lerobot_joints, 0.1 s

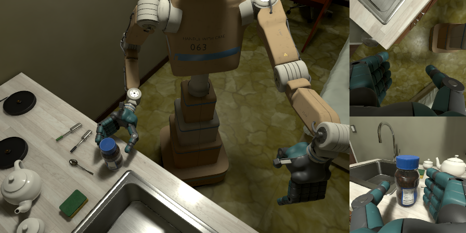R joints -39 20 119 98 22 14, 373 -470 90, 92 -39 -9, -39 -92 2, 99, tips 0 -65 181, 43 60 183, 14 60 183, -14 60 183, -43 60 183. L joints 74 11 41 -157 110 -165, 701 127 236, 0 -11 -99, -100 1 0, 101, tips 0 65 180, 43 -62 184, 14 -62 184, -14 -62 184, -43 -62 184. Torso joints 638. Camera 964 -289 1027, -60 9 -80, 16 99 -1
{"right_j1.pos": -38.9, "right_j2.pos": 20.3, "right_j3.pos": 119.1, "right_j4.pos": 97.7, "right_j5.pos": 21.9, "right_j6.pos": 14.0, "right_grip.pos": 63, "right_thumb_x.pos": 0.0, "right_thumb_y.pos": -64.9, "right_thumb_z.pos": 180.6, "right_index_x.pos": 42.7, "right_index_y.pos": 59.9, "right_index_z.pos": 183.5, "right_middle_x.pos": 14.2, "right_middle_y.pos": 59.9, "right_middle_z.pos": 183.5, "right_ring_x.pos": -14.2, "right_ring_y.pos": 59.9, "right_ring_z.pos": 183.5, "right_little_x.pos": -42.7, "right_little_y.pos": 59.9, "right_little_z.pos": 183.5, "left_j1.pos": 73.9, "left_j2.pos": 10.8, "left_j3.pos": 40.8, "left_j4.pos": -156.5, "left_j5.pos": 110.2, "left_j6.pos": -165.2, "left_grip.pos": 64, "left_thumb_x.pos": 0.0, "left_thumb_y.pos": 64.8, "left_thumb_z.pos": 180.3, "left_index_x.pos": 42.7, "left_index_y.pos": -61.7, "left_index_z.pos": 183.6, "left_middle_x.pos": 14.2, "left_middle_y.pos": -61.7, "left_middle_z.pos": 183.6, "left_ring_x.pos": -14.2, "left_ring_y.pos": -61.7, "left_ring_z.pos": 183.6, "left_little_x.pos": -42.7, "left_little_y.pos": -61.7, "left_little_z.pos": 183.6, "t1.pos": 638.1}

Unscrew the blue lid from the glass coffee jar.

{"right_j1.pos": -35.5, "right_j2.pos": 21.7, "right_j3.pos": 116.6, "right_j4.pos": 101.6, "right_j5.pos": 22.6, "right_j6.pos": 11.3, "right_grip.pos": 59, "right_thumb_x.pos": 0.0, "right_thumb_y.pos": -61.7, "right_thumb_z.pos": 180.6, "right_index_x.pos": 42.7, "right_index_y.pos": 56.1, "right_index_z.pos": 183.5, "right_middle_x.pos": 14.2, "right_middle_y.pos": 56.1, "right_middle_z.pos": 183.5, "right_ring_x.pos": -14.2, "right_ring_y.pos": 56.1, "right_ring_z.pos": 183.5, "right_little_x.pos": -42.7, "right_little_y.pos": 56.1, "right_little_z.pos": 183.5, "left_j1.pos": 73.7, "left_j2.pos": 10.9, "left_j3.pos": 41.2, "left_j4.pos": -156.4, "left_j5.pos": 110.5, "left_j6.pos": -165.2, "left_grip.pos": 64, "left_thumb_x.pos": 0.0, "left_thumb_y.pos": 64.4, "left_thumb_z.pos": 179.7, "left_index_x.pos": 42.7, "left_index_y.pos": -61.5, "left_index_z.pos": 182.8, "left_middle_x.pos": 14.2, "left_middle_y.pos": -61.5, "left_middle_z.pos": 182.8, "left_ring_x.pos": -14.2, "left_ring_y.pos": -61.5, "left_ring_z.pos": 182.8, "left_little_x.pos": -42.7, "left_little_y.pos": -61.5, "left_little_z.pos": 182.8, "t1.pos": 638.2}
